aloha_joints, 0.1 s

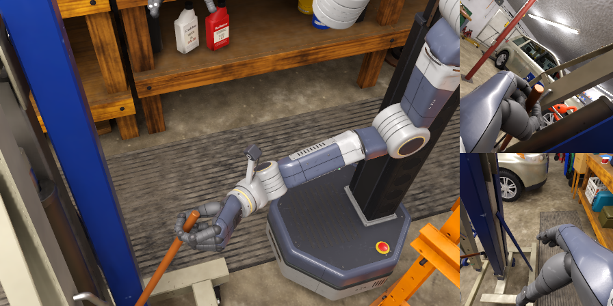R joints -55 80 75 114 -36 -97 -16, 510 -78 1152, 12 63 -76, 97 -25 -5, 96, tips 15 -12 123, 21 106 124, 4 106 125, -13 107 122, -28 104 102. L joints -8 11 9 63 48 39 28, 629 298 952, 99 -11 0, -10 -96 -28, 0, tips 19 -44 107, 19 -53 109, 6 -45 61, -10 -43 56, -22 -42 51. Torso joints 647. Camera 640 697 1658, -18 -60 -78, -96 28 0
[-0.141, 0.195, 0.164, 1.105, 0.839, 0.676, 0.492, 0.00, 0.019, -0.044, 0.107, 0.019, -0.053, 0.109, 0.006, -0.045, 0.061, -0.010, -0.043, 0.056, -0.022, -0.042, 0.051, -0.967, 1.404, 1.311, 1.994, -0.630, -1.699, -0.281, 1.00, 0.015, -0.012, 0.123, 0.021, 0.106, 0.124, 0.004, 0.106, 0.125, -0.013, 0.107, 0.122, -0.028, 0.104, 0.102, 0.647]

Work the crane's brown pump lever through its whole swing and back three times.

[-0.241, 0.325, 0.323, 1.151, 1.170, 0.479, 0.004, 0.00, 0.021, -0.063, 0.093, 0.023, -0.035, 0.096, 0.006, -0.045, 0.063, -0.011, -0.043, 0.056, -0.022, -0.042, 0.051, -0.965, 1.403, 1.313, 1.989, -0.629, -1.696, -0.279, 1.00, 0.015, -0.012, 0.123, 0.021, 0.106, 0.124, 0.004, 0.106, 0.125, -0.013, 0.107, 0.122, -0.028, 0.104, 0.102, 0.647]
